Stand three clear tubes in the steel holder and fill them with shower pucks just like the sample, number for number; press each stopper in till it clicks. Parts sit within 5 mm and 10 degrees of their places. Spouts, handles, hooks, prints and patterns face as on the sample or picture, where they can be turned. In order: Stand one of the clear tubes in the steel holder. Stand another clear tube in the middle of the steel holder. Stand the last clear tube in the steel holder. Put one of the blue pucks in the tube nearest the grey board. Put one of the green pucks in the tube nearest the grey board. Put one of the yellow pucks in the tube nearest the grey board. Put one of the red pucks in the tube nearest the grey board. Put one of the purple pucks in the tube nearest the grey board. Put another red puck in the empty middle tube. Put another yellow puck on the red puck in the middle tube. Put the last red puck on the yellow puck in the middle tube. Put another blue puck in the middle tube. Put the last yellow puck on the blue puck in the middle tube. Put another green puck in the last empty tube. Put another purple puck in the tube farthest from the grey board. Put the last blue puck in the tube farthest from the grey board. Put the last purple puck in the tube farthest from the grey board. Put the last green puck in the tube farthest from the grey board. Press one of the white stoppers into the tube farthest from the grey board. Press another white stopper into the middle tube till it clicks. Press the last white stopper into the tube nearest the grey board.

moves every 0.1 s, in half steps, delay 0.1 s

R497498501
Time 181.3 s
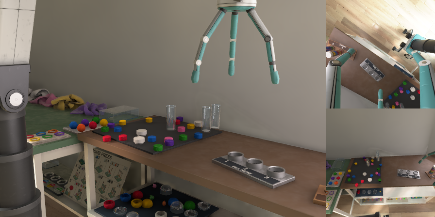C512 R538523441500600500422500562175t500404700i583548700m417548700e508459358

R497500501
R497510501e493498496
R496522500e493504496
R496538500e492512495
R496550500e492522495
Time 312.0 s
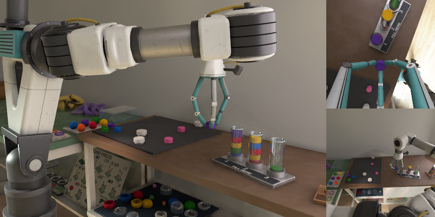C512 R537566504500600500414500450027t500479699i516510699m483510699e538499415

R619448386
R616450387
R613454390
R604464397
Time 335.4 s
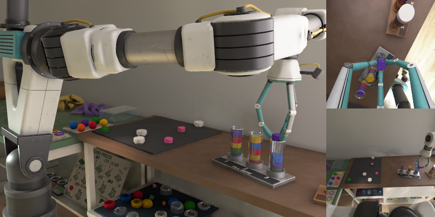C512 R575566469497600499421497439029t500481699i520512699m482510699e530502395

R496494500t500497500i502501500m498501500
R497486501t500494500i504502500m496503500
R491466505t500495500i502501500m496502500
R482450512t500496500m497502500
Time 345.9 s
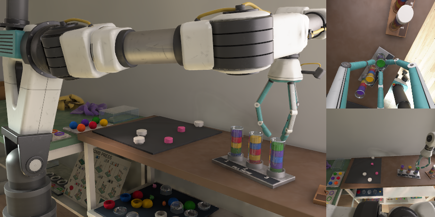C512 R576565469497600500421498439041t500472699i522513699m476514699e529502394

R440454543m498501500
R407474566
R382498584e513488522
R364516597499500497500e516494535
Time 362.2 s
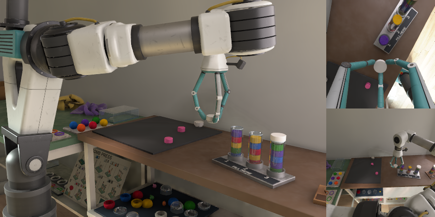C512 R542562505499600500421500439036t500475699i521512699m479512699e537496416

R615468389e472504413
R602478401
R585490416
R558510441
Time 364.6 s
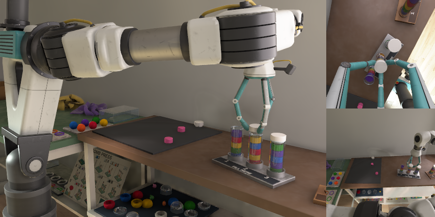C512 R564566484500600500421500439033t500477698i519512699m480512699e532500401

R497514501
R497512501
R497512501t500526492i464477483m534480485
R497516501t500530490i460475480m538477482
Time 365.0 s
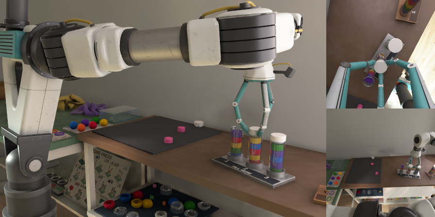C512 R564567484500600500421500439033t500477698i519512699m480512699e532501401

R498518499t500533487i456473476m542475478
R498518499t500535487i454472475m544474477
hold
Rt500535486i455473476
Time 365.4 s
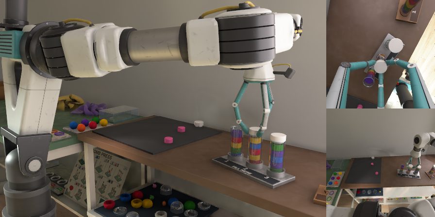C512 R564568484501600500421501439032t500477698i519512698m481512698e533501401

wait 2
R496508499
R496500499499500502500t500527491i465479484m534479485
R496496499t500509497i487492496m512493496
R498496499t500499500i500500501m500501500
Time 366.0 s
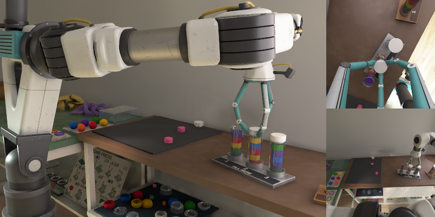C512 R564568484500600500421500439033t500477698i519512699m481512698e533501401

Rt500499500i501501500m499501500
R497496501t500499500i501501500m499501500
R496492500t500499500i501501500m499501500
R496484500t500497500i503502500m497502500
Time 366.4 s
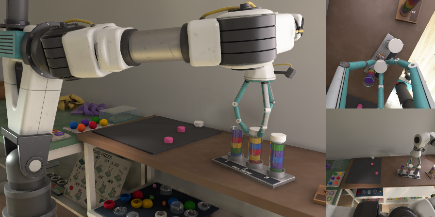C512 R565567484500600500421499439039t500474698i522514699m478514698e533501401

R495466502t500497500
R495448507
R491432522500504500500t500499501i503501500m498501501e507474520
R487428542500506500500t500498501i503501500m497500501
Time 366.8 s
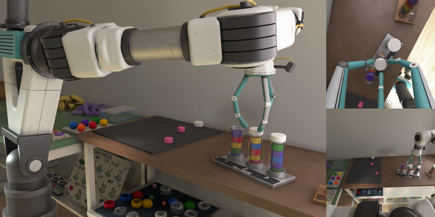C512 R564562484500600500421500439045t500471698i524515699m476516699e533500401

R478446571503512499500t500498501
R471472598503518499500t500498501
R465502626503524499500
R460522643504528500500
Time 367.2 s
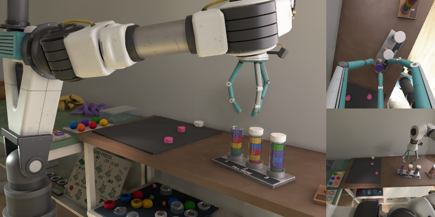C512 R561554496500600501417501445050t500469699i527516699m473515699e535495409

R457534655505532498500
R457536657507534499500
R455536656508534497500e513500628
R455534656508534497500
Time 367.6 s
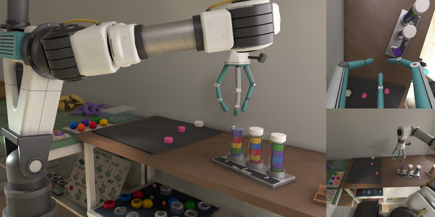C512 R555560521501600503408502460050t500468700i527516699m473515699e540494429

R455534656508534497500
R455536656507534499500
R457538657507534499500
R456536659507534499500
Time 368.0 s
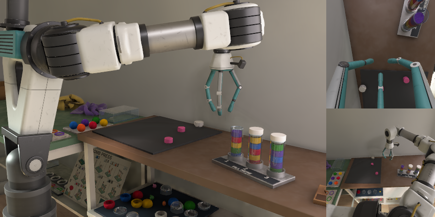C512 R548567550503600506402504481050t500468700i527516699m473515699e539495457

R454534658508534497500
R455534656508532497500
R455536656506532496500
R456536653505530498500
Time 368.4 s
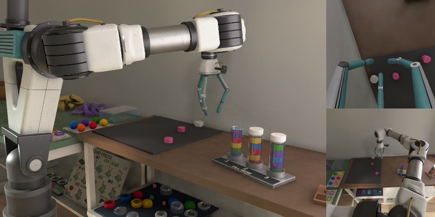C512 R542572573505600508400505498050t500468700i527516699m473515699e535497475

R460542639505524498500
R467546616505516498500
R479548580
R489544545
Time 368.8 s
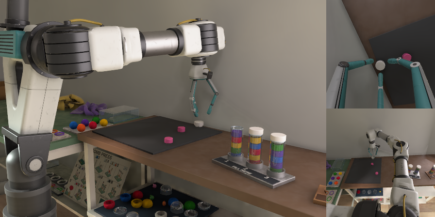C512 R536580597507599509401506511050t500468700i527516699m473515699e521504501

R494530519
hold
hold
hold
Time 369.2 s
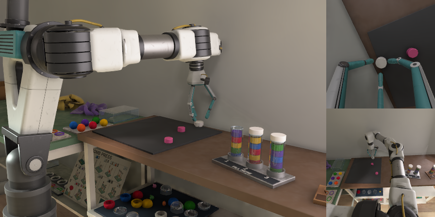C512 R536584599507599510401506511050t500468700i527516699m473515699e519506503

hold
hold
R498498499
R499498497
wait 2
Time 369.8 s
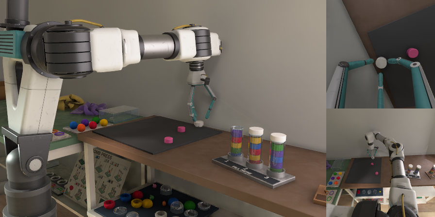C512 R536584599508599510401506511050t500468700i527516699m473515699e519506503

R496498499
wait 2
R496510500
R495520502501502498500
R495532502
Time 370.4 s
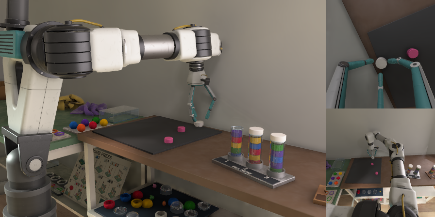C512 R536585599508599510401506511050t500468700i527516699m473515699e519506502

R496532500t500503500i498498500m502499500
R496524499t500505500i493496500m504498500
R498514499t500505500i492495500m504498500
Rt500505500i496498500m504498500
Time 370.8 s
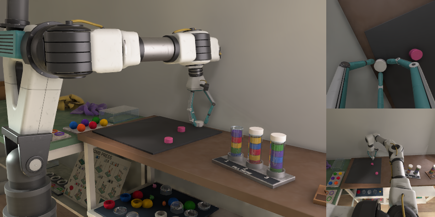C512 R535591599508599510401507512040t500473700i521513699m476514699e519509503

Rt500505500i497498500m504498500
Rt500501500i501500500m504498500
Rt500504499i494496499m505497499
Rt500505498i493495498m506496498
Rt500504498i494496498m504497498
R498492499t500504499
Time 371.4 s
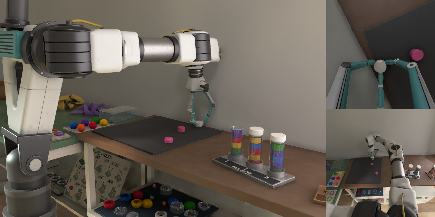C512 R536591599508599510401507512036t500475699i520512699m478513700e519509503

R496482499i495497499
R498460488
R500440474
R507426440
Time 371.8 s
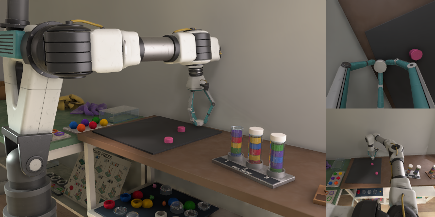C512 R535589599508599510401507512036t500475699i520512699m478513699e520508502

R512424406e560450410
R518432374m505497499e570448377
R522444354e569458364
R524452344t500505499i494496498m506497499
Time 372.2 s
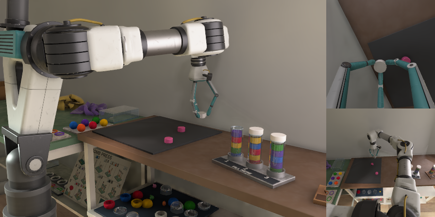C512 R538577586509599511401508512036t500475699i520512699m478513699e528500489

R525458340497500501500
R527458341i493496498m506496498
R525458340
R526458343
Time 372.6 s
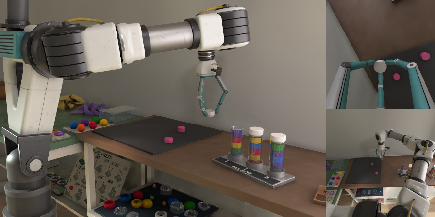C512 R542571561509599511401508512036t500475699i520512699m478513699e538495464

R524458342
R526458343
R524458342e489496345
R526460343
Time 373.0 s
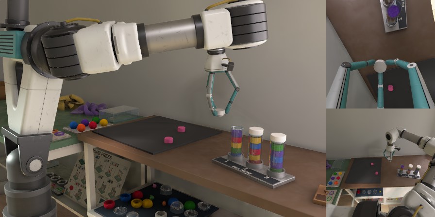C512 R548563532509599511401507512036t500475699i520512699m478513699e540493431

R524464348
R522476364
R517490386
R511508423
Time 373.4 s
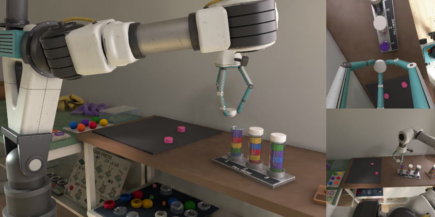C512 R551558510509599511401507512036t500475699i520512699m478513699e537494414

R505520455
R501520481
hold
hold
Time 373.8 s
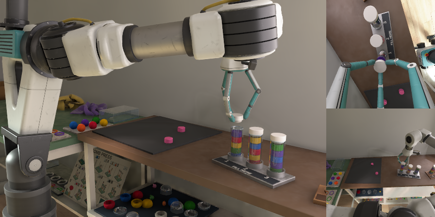C512 R553561499508599510401507512036t500475699i520512699m478513699e534497405

hold
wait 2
R500504500497500501500t500508498i489493496m510494497
R500510500497500503500t500520494i475484490m525486491
R502516501495500502500t500533487i460476479m540477481
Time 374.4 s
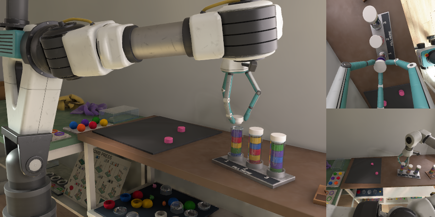C512 R554562499508599509401507512035t500476699i519511699m479512699e534497405

R500518500t500537484i455473475m545474476
R500518500t500536485m545473476
R497518501500500500500t500534487m545472476
R497516501i455472475m545471476
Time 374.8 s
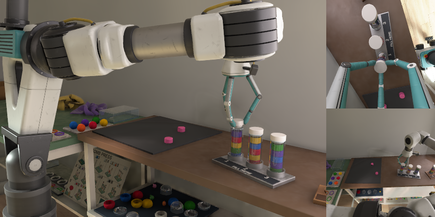C512 R554565499507599507401506512032t500478697i518512699m480514699e534498406

R496514500
R496512499
R498514499
R498518499
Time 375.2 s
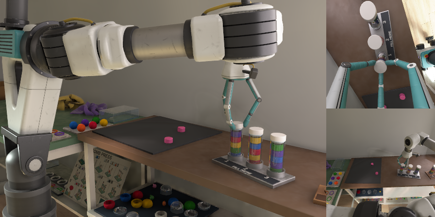C512 R554567499507599508401506512032t500478698i518511698m480513699e534499406

R498520499
R498520499
Rt500536486i456474477m545474477
hold
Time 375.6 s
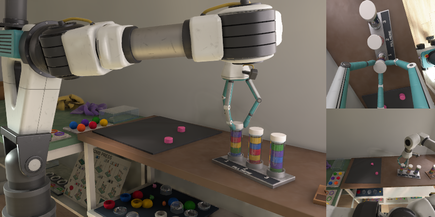C512 R554567499507599508401506512032t500477698i518511698m480512698e534499406

hold
R498522499497500501500
R498526499
R498528499
R498530499
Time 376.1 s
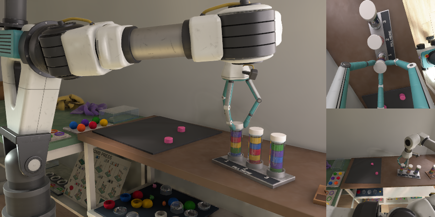C512 R554567499507599508401506512032t500477698i518511698m480513698e534499406

hold
hold
R500522500496500500500
R500514500
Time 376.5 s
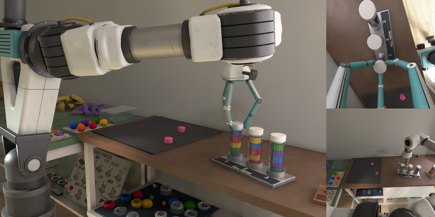C512 R554568499507599508401506512032t500477697i518511698m480512698e534499406

R500506500
R498500499497500501500t500528491i466480485m534479485e499494497
R498498499t500509497i488493496m512492496
R497496501t500499500i500500501m500500501
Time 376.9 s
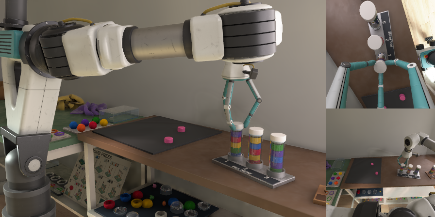C512 R554567499506600507401505512033t500477698i518511698m480513698e535499407

Rt500499500i501500500m499500500
R496496500t500498500i501500500m499500500
R496494499t500498500i501500500m499501500
R496488499t500494500i506503500m496502500
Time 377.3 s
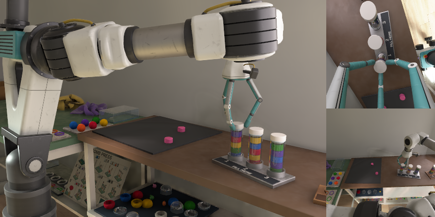C512 R554567499506600506401505512038t500474698i521512699m477514699e535498407

R491472496t500488501i514508500m489506500
R483452495497500501500t500487501i514508500m488506500
R470428490494500504500
R457410483490500509500m496502501
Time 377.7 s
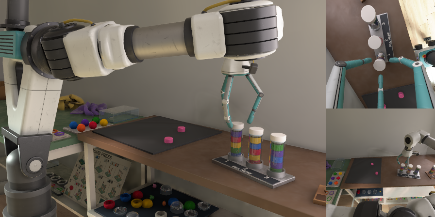C512 R553562498506600506401505512065t500461699i534520699m466520699e534497407

R450404480487500510500t500499501i501500501
R452412479487500510500
R462440483
R472466489
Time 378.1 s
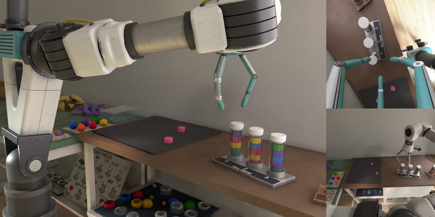C512 R545548495501600500401501512070t500459700i536521700m464521700e534493408

R483488493
R491496496
hold
hold
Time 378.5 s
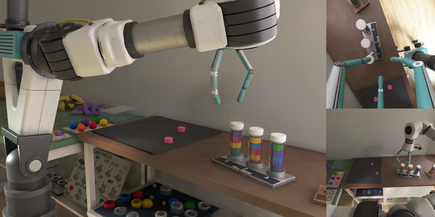C512 R543546494500600499401500512070t500459700i536521700m464521700e534491408

hold
hold
hold
hold
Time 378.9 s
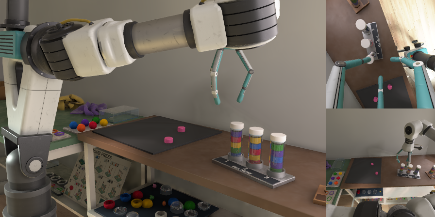C512 R543546494500600499401500512070t500459700i536521700m464521700e534492408

hold
hold
hold
hold
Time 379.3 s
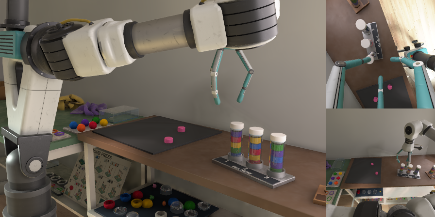C512 R543546494500600499401500512070t500459700i536521700m464521700e534492408

done
